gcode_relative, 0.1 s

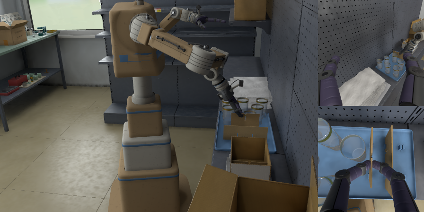R 437 -315 108, 52 -14 -84, -27 -96 0, 0, tips 0 -6 145, 0 7 146. L 420 205 425, 54 -83 -13, -84 -53 -11, 126, tips 0 75 146, 0 -74 147. Base. Camera 30 -1646 723, 3 92 -38, 100 -5 -5

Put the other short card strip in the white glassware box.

T1 G91 G1 X-0.3 Y-2.9 Z21.4 A0.2 B-0.1 C-0.4 S0.0
